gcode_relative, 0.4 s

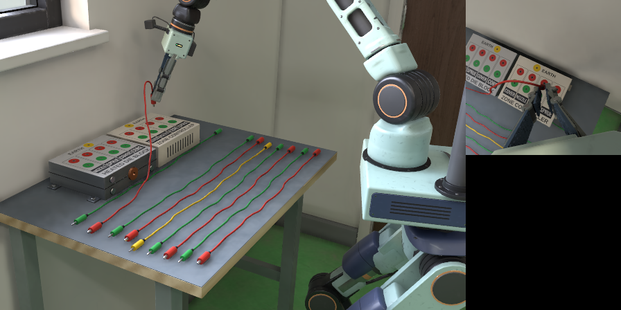R 654 -216 149, 33 12 -94, 37 -93 2, 12. Base. Camera 200 1249 640, 15 -90 -40, -98 -18 3

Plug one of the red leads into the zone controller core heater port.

G91 G1 X13.5 Y4.4 Z-18.4 A1.5 B-1.1 C-0.7 S0.0
